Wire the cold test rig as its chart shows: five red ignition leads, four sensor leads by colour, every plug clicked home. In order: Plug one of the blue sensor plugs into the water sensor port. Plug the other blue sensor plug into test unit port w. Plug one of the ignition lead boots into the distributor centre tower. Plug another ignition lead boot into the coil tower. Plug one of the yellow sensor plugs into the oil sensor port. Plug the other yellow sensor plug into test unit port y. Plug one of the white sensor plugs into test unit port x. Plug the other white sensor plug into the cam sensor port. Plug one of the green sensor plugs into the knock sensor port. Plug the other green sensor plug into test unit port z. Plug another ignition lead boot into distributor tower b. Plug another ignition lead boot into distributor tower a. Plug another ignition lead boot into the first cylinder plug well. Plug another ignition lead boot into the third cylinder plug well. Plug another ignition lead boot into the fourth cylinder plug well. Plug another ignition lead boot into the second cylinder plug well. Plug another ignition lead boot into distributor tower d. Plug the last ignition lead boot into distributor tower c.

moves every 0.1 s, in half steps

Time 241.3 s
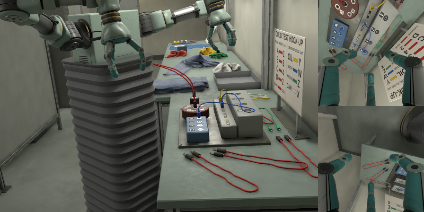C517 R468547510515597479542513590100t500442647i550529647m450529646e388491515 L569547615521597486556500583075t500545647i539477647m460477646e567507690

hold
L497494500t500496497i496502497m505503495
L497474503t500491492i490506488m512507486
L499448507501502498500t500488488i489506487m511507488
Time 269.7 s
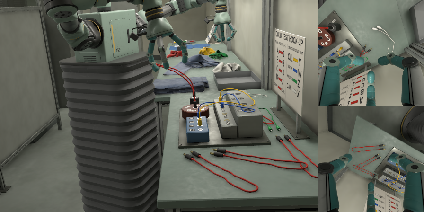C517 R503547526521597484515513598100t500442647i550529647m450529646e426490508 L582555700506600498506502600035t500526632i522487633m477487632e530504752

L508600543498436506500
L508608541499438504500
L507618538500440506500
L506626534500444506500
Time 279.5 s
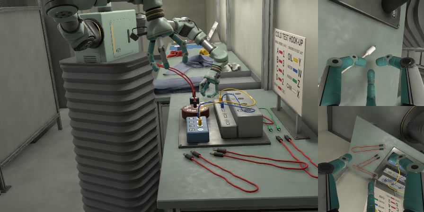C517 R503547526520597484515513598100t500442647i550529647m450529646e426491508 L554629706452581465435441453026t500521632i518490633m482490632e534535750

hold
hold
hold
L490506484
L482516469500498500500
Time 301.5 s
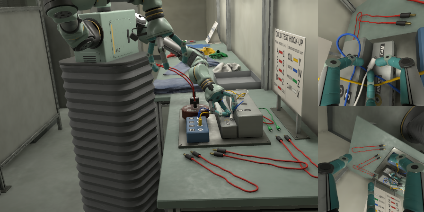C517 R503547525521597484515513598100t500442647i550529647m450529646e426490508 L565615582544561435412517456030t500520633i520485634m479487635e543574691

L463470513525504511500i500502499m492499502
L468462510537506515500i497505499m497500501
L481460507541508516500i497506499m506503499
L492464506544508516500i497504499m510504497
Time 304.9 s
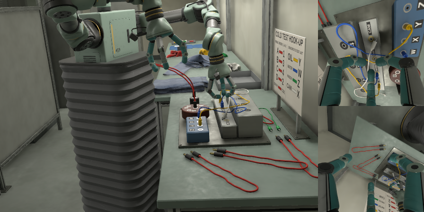C517 R503547525521597484515513598100t500442647i550529647m450529646e426490508 L561599592516599499406515470024t500520633i517490633m482490633e551511657

L517512554482464490500
L516510553482464490500
L516512553482462490500
L515510550484464491500
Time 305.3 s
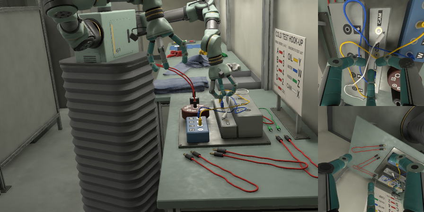C517 R503547525521597484515513598100t500442647i550529647m450529646e426490508 L564601600523597493415517450024t500520633i517490633m482490633e554509666

L513510543488470492500e507496529
L505510531490478494500e496474505
L499512523493482496500e471424454
L505504522493484496500e448390422
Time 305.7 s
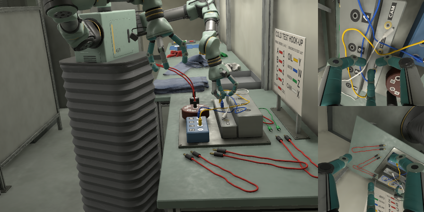C517 R503547526521597484515513598100t500442647i550529647m450529646e425490508 L565603605527596491424516437024t500520633i517490633m482490633e554505668

L512496520e450404426
L513490516497492497500
hold
hold
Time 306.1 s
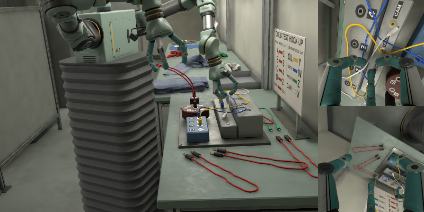C517 R503547525521597484515513598100t500442647i550529647m450529646e426490508 L567603607529595490427515433024t500520633i517490633m482490633e547492659

hold
hold
hold
hold
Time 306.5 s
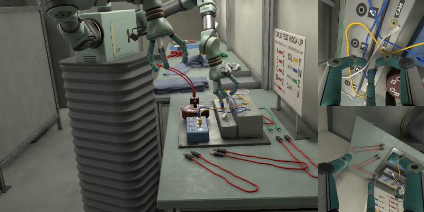C517 R503547525521597484515513598100t500442647i550529647m450529646e426490508 L567603608529595490427515433024t500520633i517490633m482490633e547492659

L495498503
L495498503
hold
hold
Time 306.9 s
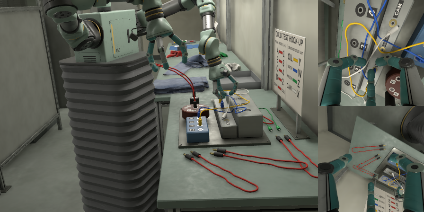C517 R503547525521597484515513598100t500442647i550529647m450529646e426490508 L567603608529595490427515433024t500520633i517490633m482490633e547492659

hold
L497498503501506498500i499501500m501501500
L497498503511536496500t500499499i498501499m502501499e519530524
L495498503522574493500t500496498i494503497m506503497e534554550
L496500505530602489500t500499499i499501499m502501499e546580570
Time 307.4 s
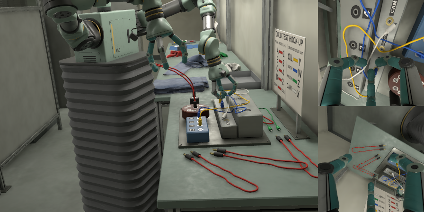C517 R503547525521597484515513598100t500442647i550529647m450529646e426490508 L566603607529595490422518440022t500519632i516491632m484491633e549495662

L499498504534616487500t500496498i495503497m506503497e543590570
L502498504536618486500t500499501i501500501m499500501e535588561
L502496504536618486500t500499500i498501499m502501499
L500496503536618486500t500500502i502499502m498499502
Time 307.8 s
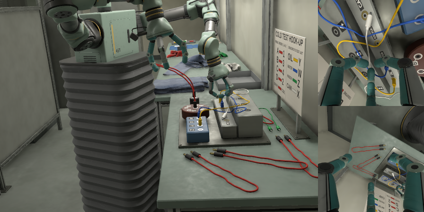C517 R503547526521597484515513598100t500442647i550529647m450529646e426490508 L566603608529595490405530510015t500516632i513493631m487493631e555508672

L499496502537620487500t500500501
L497498503537620487500
L499498502537620487500
L500498503536620489500
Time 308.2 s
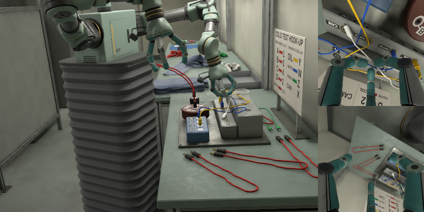C517 R503547525521597484515513598100t500442647i550529647m450529646e426490508 L566603608530595490435527571016t500516633i514492632m486492632e556510673

L499498502535614490500
L499498504525582492500
L497498503
L497498503505518497500
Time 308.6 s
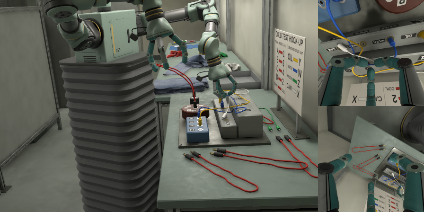C517 R503547525521597484515513598100t500442647i550529647m450529646e426490508 L567603608529595490480516597016t500516633i514492632m486492632e556510674

L497498503501504498500
hold
hold
Le503518505
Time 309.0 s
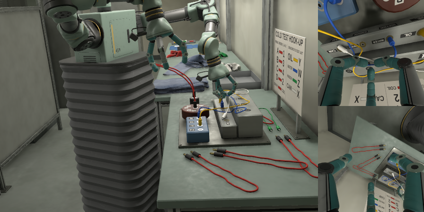C517 R503547525521597484515513598100t500442647i550529647m450529646e426490508 L566603608529595490482515597016t500516633i514492632m486492632e556510674

Le507538514
Le509556521
Le509566526
Le508572528
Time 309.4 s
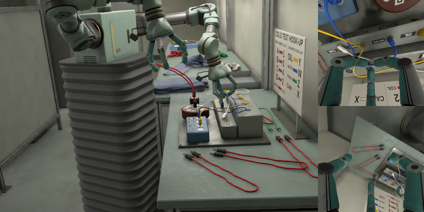C517 R503547525521597484515513598100t500442647i550529647m450529646e426491508 L566603608529595490482515597016t500516633i514492632m486492632e557517677

Le505572525
Le502568520
hold
hold
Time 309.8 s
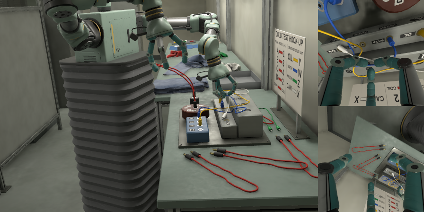C517 R503547525521597484515513598100t500442647i550529647m450529646e426490508 L566603608529595490482515597016t500516633i514492632m486492632e558527681

hold
hold
hold
hold
L504514498
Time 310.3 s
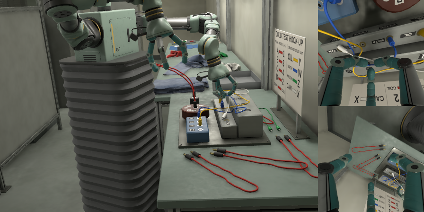C517 R503547525521597484515513598100t500442647i550529647m450529646e426490508 L566603608529595490482515597016t500516633i514492632m486492632e558528681

L508532494
L512544492
L511542493
L510530498
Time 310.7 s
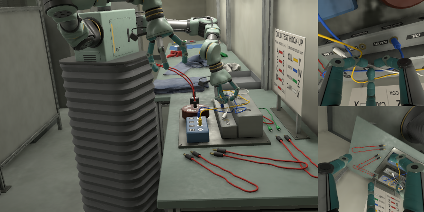C517 R503547525521597484515513598100t500442647i550529647m450529646e426490508 L568610606529595490482515597016t500516633i514492632m486492632e557532679

L506520500
L503510503
hold
hold
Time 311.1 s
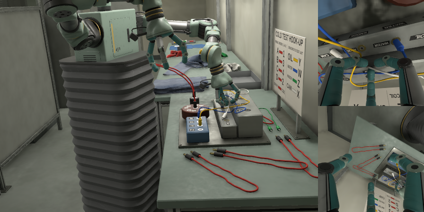C517 R503547525521597484515513598100t500442647i550529647m450529646e426490508 L569612606529595490482516597016t500516633i514492632m486492632e557534679

Lt500496500i497502500m504502500
L499498502t500498499i498501499m502501499
Lt500496498i495503497m505503497
Lt500500499i499500500m501500500
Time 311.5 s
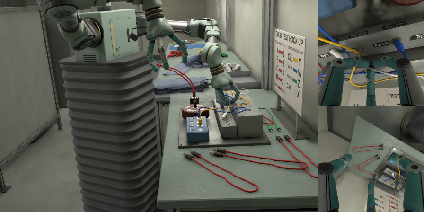C517 R503547525521597484515513598100t500442647i550529647m450529646e426490508 L569612606529595490482516597009t500513631i511494631m489494631e557534679

Lt500498499i497502499m503502498
Lt500499502i499500502m500500502
Lt500499500i499501499m502501499
Lt500500501i500500501m500499501
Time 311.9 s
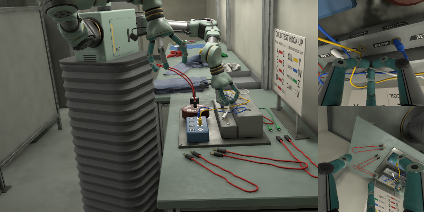C517 R503547525521597484515513598100t500442647i550529647m450529646e426490508 L569612606529595490482516597008t500512632i511494632m490495632e557534679

Lt500498499i497502498m503501498
Lt500496498i494503497m506503497
L499494504t500494496i491505494m508505494
L500478506504500508500m508504495
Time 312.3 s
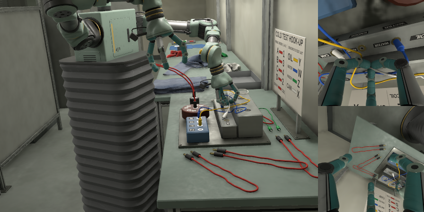C517 R503547525521597484515513598100t500442647i550529647m450529646e426490508 L569612606529595490482516597003t500509630i509495631m492496630e557534679

L501454508506500515500t500496498
L499422510506500524500
L494404510508500525500
L494418508504500519500i493504495
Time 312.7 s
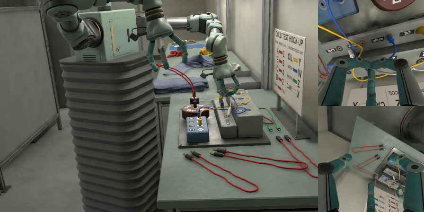C517 R503547525521597484515513598100t500442647i550529647m450529646e426490508 L569603607520598493481511598001t500508630i508496631m492497630e557527680

L493450505504500511500
hold
hold
hold
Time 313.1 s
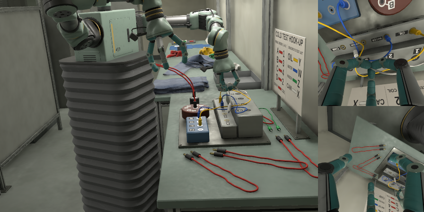C517 R503547525521597484515513598100t500442647i550529647m450529646e426490508 L568597608515599495480508598001t500508630i508496631m492497630e558523680

hold
hold
L500498503
hold
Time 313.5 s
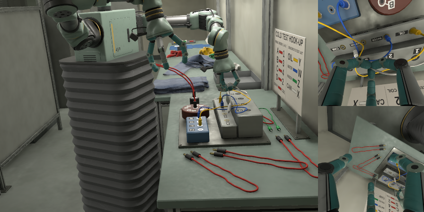C517 R503547525521597484515513598100t500442647i550529647m450529646e426490508 L568597608515599495480508598001t500508630i508496631m492497630e558523680

L502498504
hold
hold
hold
hold
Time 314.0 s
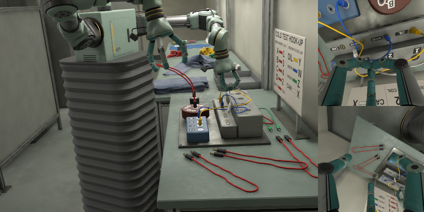C517 R503547525521597484515513598100t500442647i550529647m450529646e426490508 L569597608515599495480508598001t500508630i508496631m492497630e558523680

hold
hold
L492454512504500508500
L489410525506500515500
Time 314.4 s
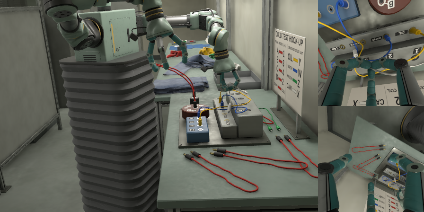C517 R503547525521597484515513598100t500442647i550529647m450529646e426490508 L568596608514599495480507598001t500508630i508496631m492497630e558523680

L486378548507500522500t500496498
L482380571508504525500
L480400601507516519500
L479418624505532512500
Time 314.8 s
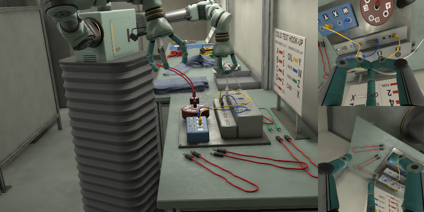C517 R503547525521597484515513598100t500442647i550529647m450529646e426490508 L566578617503600499482501598001t500508630i508496631m492497630e557510688

L478444644503544505500
L476464655500550503500
L474486661502552501500
L469504663502552501500
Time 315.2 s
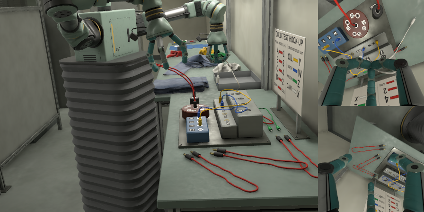C517 R503547526521597484515513598100t500442647i550529647m450529646e426490508 L562571641500600499507501600001t500508630i508496631m492497630e554508711

L468520662502552501500
L466536660502552501500
L463552658500552500500
L460564652500552500500
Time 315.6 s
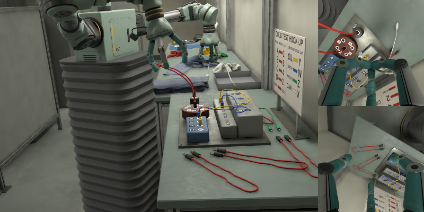C517 R503547526521597484515513598100t500442647i550529647m450529646e426490508 L558575663500600499532501595001t500508630i508496631m492497630e544515736

L458580643501552498500
L458590627503552500500
L462600604503552500500
L466600581500548500500
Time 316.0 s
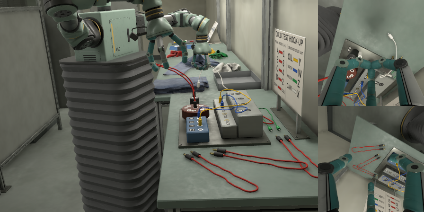C517 R503547526521597484515513598100t500442647i550529647m450529646e426490508 L551590688500600500560500580001t500508630i508496631m492497630e530524755

L476574550500536500500
Li493504495m508503496
hold
hold
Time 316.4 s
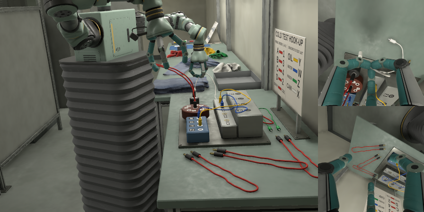C517 R503547526521597484515513598100t500442647i550529647m450529646e426490508 L548600694500600500572500569001t500508630i508496631m492497630e525526759

L497498500
hold
Lt500496498
hold
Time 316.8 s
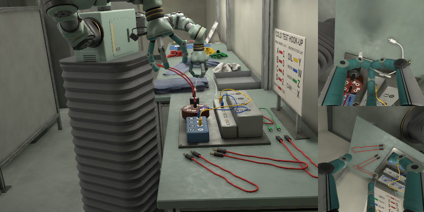C517 R503547526520597484515513598100t500442647i550529647m450529646e426490508 L548600694500600500572500569001t500508630i508496631m492497630e525526759

hold
hold
hold
hold
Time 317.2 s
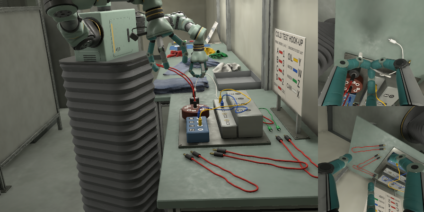C517 R503547526521597484515513598100t500442647i550529647m450529646e426490508 L548600694500600500572500569001t500508631i508496631m492497630e525526759

hold
hold
hold
hold
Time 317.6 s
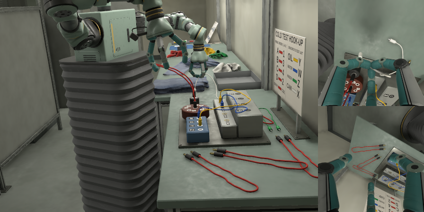C517 R503547526521597484515513598100t500442647i550529647m450529646e426490508 L548600694500600500572500569001t500508631i508496631m492497630e525526759

hold
Li493504495
L495502503
L482524519
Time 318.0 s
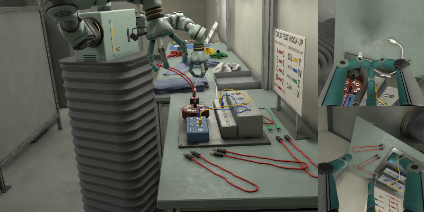C517 R503547526521597484515513598100t500442647i550529647m450529646e426490508 L548600694500600500572500569001t500508631i508496631m492497631e525526759

L472550534
L469576539
L482590534m507503496
L503594521
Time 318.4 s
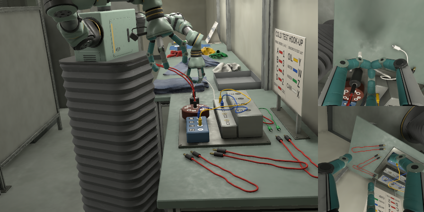C517 R503547526521597484515513598100t500442647i550529647m450529646e426490508 L544610699500600500572500569001t500508631i508496631m492497631e521528762

L528594510
L547590503
L558584499
L562576498i494503496
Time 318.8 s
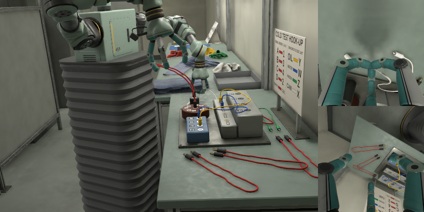C517 R503547526520597484515513598100t500442647i550529647m450529646e426490508 L550625700499600500572501569001t500508631i507496631m492497631e526532757

L559566498
L549552497
L538540498m507502497
L523526498
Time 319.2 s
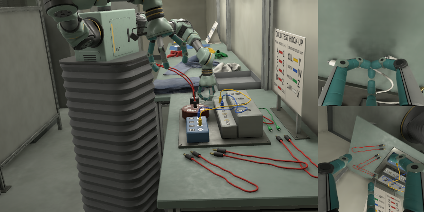C517 R503547526520597484515513598100t500442647i550529647m450529646e426490508 L558634700499600500572501569001t500508631i508496631m492497631e531537752

L513518500t500497499m506502497
Lt500502500i499500498m501499499
Lt500510502i507496500m493495501
L498498499t500515503i512493501m489492501
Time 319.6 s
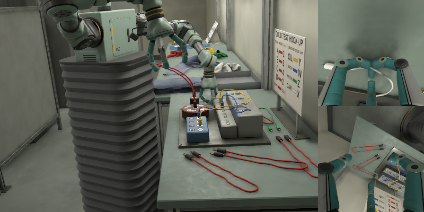C517 R503547526521597484515513598100t500442647i550529647m450529646e426490508 L561638700500600500572500569005t500511631i509495631m491496631e532538751

Lt500513501i512493501m488492502
Lt500509500i507495501m493495501
Lt500506500
Lt500503500
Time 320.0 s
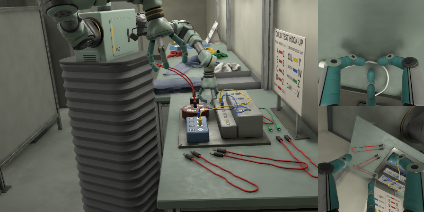C517 R503547526521597484515513598100t500442647i550529647m450529646e426490508 L561638700500600500572500569031t500525633i520488632m480489632e532539750

L497494500t500506499i504498500m496498500
L497484500t500509499i506497500m494497500
L497472500t500506500
L500464500t500500501m497498500
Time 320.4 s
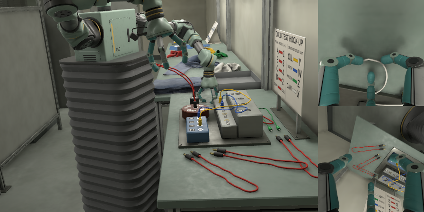C517 R503547526520597484515513598100t500442647i550529647m450529646e426490508 L561636700500600500572500569044t500533632i524486632m475486633e532538751

L497456500
L486446501t500497500
L472432502
L463424503
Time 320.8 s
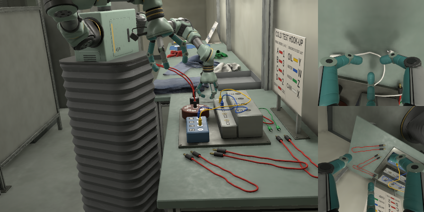C517 R503547526520597484515513598100t500442647i550529647m450529646e426490508 L560629700500600500572500569044t500530633i526485632m474485633e530535754

L462426505
L472448502
hold
hold
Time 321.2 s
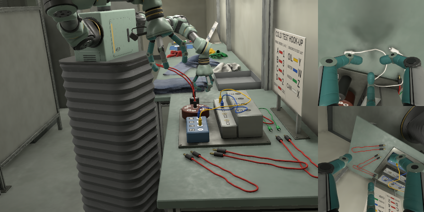C517 R503547526521597484515513598100t500442647i550529647m450529646e426490508 L555619701500600500572500569044t500530633i526485632m474485633e526531758

L497496500
hold
hold
L497484500
